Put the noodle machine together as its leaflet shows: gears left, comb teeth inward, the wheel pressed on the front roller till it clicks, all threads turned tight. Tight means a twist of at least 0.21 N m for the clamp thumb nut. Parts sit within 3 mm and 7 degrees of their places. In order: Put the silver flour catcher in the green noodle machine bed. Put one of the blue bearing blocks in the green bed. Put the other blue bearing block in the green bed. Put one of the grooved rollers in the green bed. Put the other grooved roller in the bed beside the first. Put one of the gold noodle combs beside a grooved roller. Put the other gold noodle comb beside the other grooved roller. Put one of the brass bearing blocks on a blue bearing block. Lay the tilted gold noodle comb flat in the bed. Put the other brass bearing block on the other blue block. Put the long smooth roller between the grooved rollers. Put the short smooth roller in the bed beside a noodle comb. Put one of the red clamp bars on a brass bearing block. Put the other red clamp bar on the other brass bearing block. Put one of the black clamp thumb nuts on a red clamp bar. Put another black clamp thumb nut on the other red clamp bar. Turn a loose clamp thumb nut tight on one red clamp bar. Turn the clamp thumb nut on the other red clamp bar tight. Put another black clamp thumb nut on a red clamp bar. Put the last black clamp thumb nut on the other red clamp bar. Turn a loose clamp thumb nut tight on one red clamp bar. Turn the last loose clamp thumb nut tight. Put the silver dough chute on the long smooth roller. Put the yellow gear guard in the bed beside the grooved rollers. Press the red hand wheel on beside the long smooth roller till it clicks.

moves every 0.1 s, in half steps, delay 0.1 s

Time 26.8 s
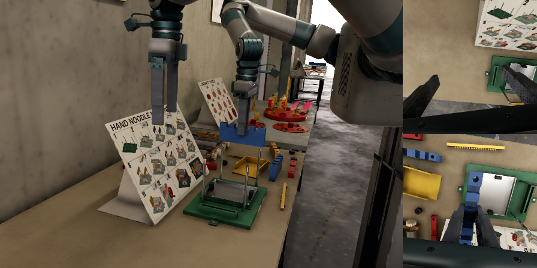C516 R537571509500600501463501407022e533467586 L481543436500600500513500599128e540462376

hold
R503506500
R501516498
R503532500
R502544501
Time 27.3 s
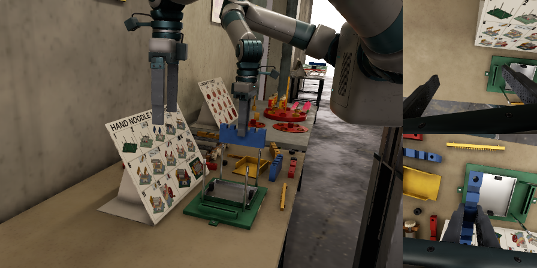C516 R538573509500600501463501407022e532469585 L481543436500600500513500599128e540462376

R502572501
R502598501e478574486
R503618500e477588478
R503620503e480592480
R504602501e486582480
